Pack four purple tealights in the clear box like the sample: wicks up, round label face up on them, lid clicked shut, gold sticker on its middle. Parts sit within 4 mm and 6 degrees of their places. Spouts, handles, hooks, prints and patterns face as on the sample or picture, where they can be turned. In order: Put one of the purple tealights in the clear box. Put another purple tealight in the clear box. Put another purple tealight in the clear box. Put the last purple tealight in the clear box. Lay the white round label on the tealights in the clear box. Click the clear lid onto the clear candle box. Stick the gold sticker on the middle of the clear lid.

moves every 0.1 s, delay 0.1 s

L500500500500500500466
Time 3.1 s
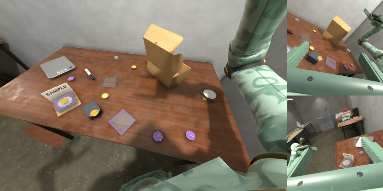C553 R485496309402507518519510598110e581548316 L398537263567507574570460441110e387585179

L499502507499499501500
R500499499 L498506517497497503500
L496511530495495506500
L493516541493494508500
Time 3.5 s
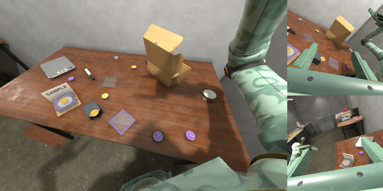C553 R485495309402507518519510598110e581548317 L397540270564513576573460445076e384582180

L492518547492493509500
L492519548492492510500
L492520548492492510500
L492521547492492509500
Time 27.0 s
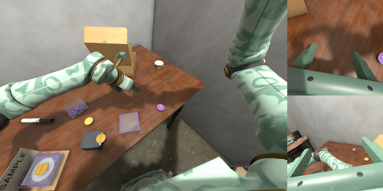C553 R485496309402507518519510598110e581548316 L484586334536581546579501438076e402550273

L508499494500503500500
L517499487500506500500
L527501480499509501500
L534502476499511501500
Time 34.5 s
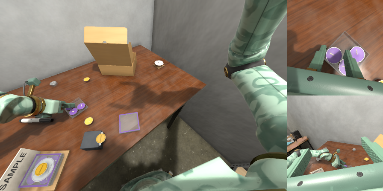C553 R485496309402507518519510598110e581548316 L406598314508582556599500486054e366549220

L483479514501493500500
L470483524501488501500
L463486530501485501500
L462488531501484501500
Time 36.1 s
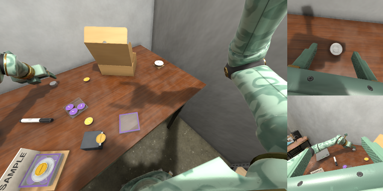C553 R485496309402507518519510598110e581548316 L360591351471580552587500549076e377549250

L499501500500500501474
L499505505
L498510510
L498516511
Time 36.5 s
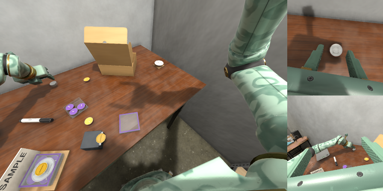C553 R485496309402507518519510598110e581548316 L360593352470580552587501549050e378549251

L498518510
L499516506
L500513502
L500507500
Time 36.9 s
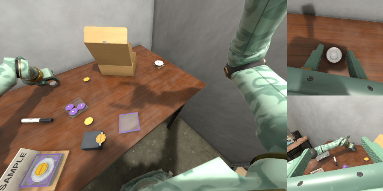C553 R485496309402507518519510598110e581548316 L359601356470580552587501549050e383553255

hold
hold
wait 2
L500499499501500500484
hold
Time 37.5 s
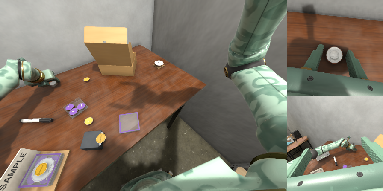C553 R485496309402507518519510598110e581548316 L359602356470580552587501549044e383554255

hold
hold
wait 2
R497501499504499500466 L503488498499499499500
R493503499509497501500 L508476495497498496500
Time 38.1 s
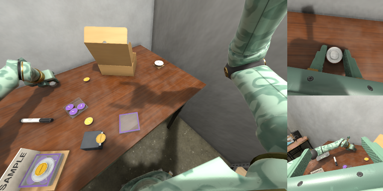C553 R485496309402507518519510598110e581548316 L359602356470579553587500549036e383554255

R490504499513495501500 L516470491494497491500
R488505499515494501500 L524472487492496487500
R487506500517494502500 L528472485491496485500
R486507499517494502500 L528472484490495484500
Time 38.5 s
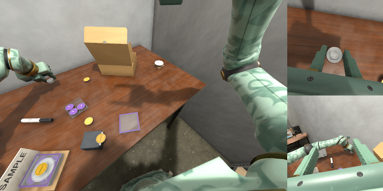C553 R480498309401503511511490599076e578552316 L367590352480587544584492554036e381545255

R486507499517494501500 L529471484490495483500
R487508499517494501500 L530471484490495483500
R487508499517494502500 L530472484489496484500
R487508499517494502500 L530473484489496484500
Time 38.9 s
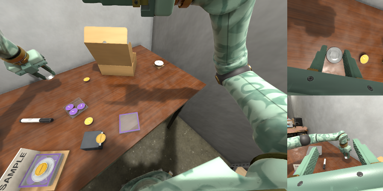C553 R474502309400500503503465594076e576556316 L379578345499595530577481561036e382537258

R486509499517494501500 L529473484490495484500
R486510498517494501500 L529474484490495484500
R487511498517494501500 L530474485490495484500
R487511499517494501500 L530474485490495484500
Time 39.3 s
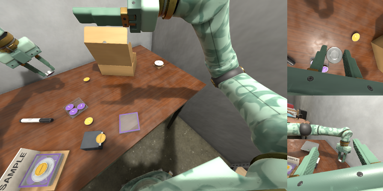C553 R468506309400498493495442582076e573559316 L391567338520597516568474569036e384531259

R487512499517494501500 L530475485490495484500
R487512499517494501500 L530475484490496483500
R487513499517494502500 L530476485490496483500
R487513499517494502500 L529477485490495484500
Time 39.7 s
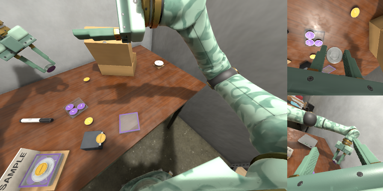C553 R462511309401500484490424564076e569560316 L404556332542591505556470577036e385527260

R486515499517493501500 L530478485490495484500
R487515499517494501500 L529478485490496484500
R487515499517494501500 L529478485490496484500
R487515499517494501500 L529479486490495484500
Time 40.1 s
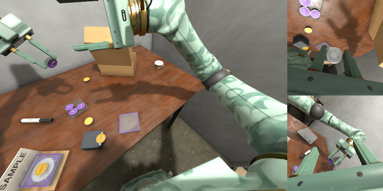C553 R456518309403503475486410541076e564562316 L416547326562579495544471585036e385529260

R487516499517494501500 L529480486490495484500
R487516500517494501500 L529480486491496484500
R490514500514495501500 L529480486491496484500
R493509499511497501500 L527480486491495484500
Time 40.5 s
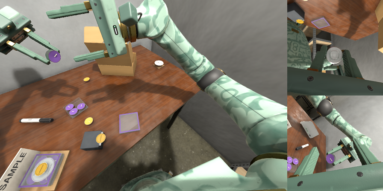C553 R451525309406509467485403517076e560562317 L428538320578561490531475592036e384536260

R496505499506498500500 L523483488492496487500
L517487491494497490500
R500499500500500500500 L510492495496499494500
hold
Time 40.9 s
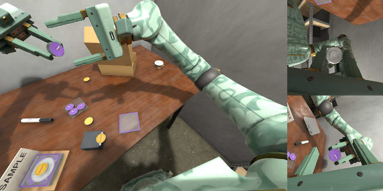C553 R449527309407511465485402509076e559562317 L436532316588547489523480595036e384543259

hold
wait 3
R501499499 L501500499
hold
hold
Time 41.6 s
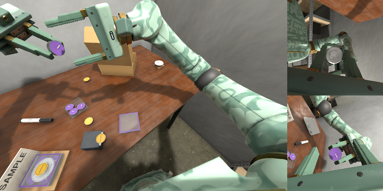C553 R449527309407511466485402509076e559562317 L437532315589545488522481596036e384544260

hold
R491505504500500500474
R481510508
R477510508 L500500500
R481506506
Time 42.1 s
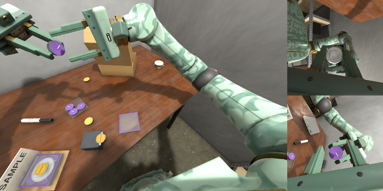C553 R445529311407511466485402510050e555562317 L437532315589545488522481596036e384544260

R489502503
hold
hold
hold
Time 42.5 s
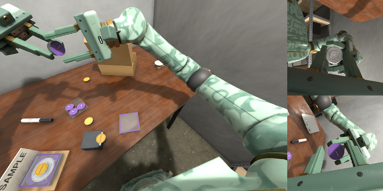C553 R440531313407511466485402509050e551562316 L437532315589545488522481596036e385544260

R501500499500500500484
hold
hold
hold
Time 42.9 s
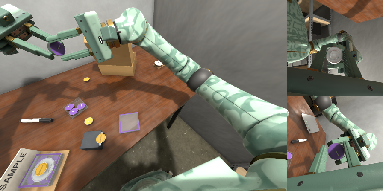C553 R440531313407511466485402509036e551562316 L437532315589545488522481596036e385544260

hold
hold
L500499499500500500516
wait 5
R507500498499502499500 L488502502501500500500
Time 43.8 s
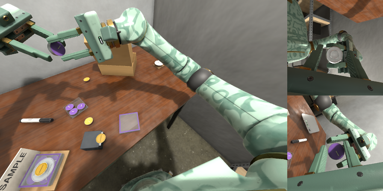C553 R440531313407511466485402509036e551562316 L437532315589545488522481596052e384543260

R512501496497503497500 L476504503502500502500
R505507498494506494500 L470503496504501508500
R494513501490509492500 L471502488506502514500
R488516503489510491500 L472502485507503516500
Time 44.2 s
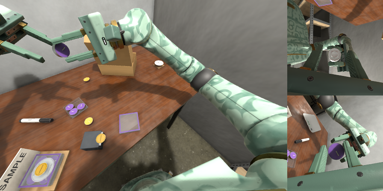C553 R442534312405515471479404517036e555562317 L427533315585552489525479595052e380537256

R487518503488510490500 L474502484508503517500
R487518503488511490500 L476502484508503517500
R488518503489511490500 L476502484508503517500
R488518503489510490500 L475502485508503517500
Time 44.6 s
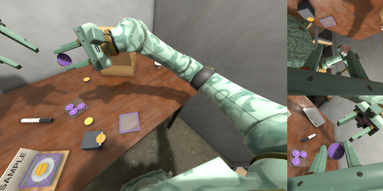C553 R437541314405524483471412538036e553560317 L417535309569572494534475591052e375529248

R487519503488510490500 L475503485507503517500
R487520503488511490500 L476504485507503517500
R488520503489511490500 L475504485508503517500
R488520502489510490500 L475504484508503517500
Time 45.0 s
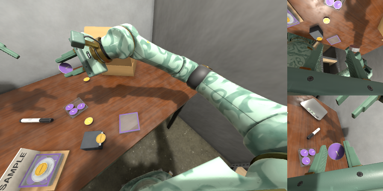C553 R431550315407536492466425557036e547559317 L406536302549587500544475586052e371524239

R488520502488510490500 L475504484508503517500
R489521502488511490500e483500496 L476505485507503516500
R489522502489511490500e482500496 L476506486507503516500
R489523502489510490500e482499496 L475506486508503517500
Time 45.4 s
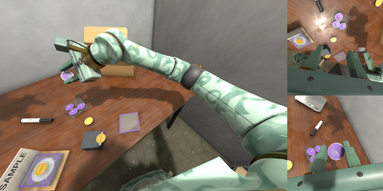C553 R426560317413549498466442574036e540559316 L395539296526596510554477581052e367522228

R489523502489510490500 L475507485508503517500
R489522502489510490500 L476507485507503516500
R488523501489511490500 L476508486507503516500
R488523501488511490500 L475509486508503517500
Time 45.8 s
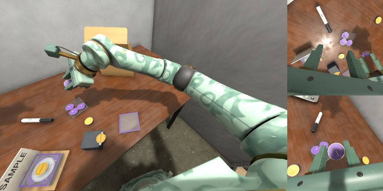C553 R421569318420560501470458586036e534558315 L385542291505598519561482577052e365523220

R489524501489510490500 L475509485508503517500
R490524501489510490500 L475509485508503516500
R489524501489510490500 L476509486508503516500
R489525501489510490500 L476509486508503516500
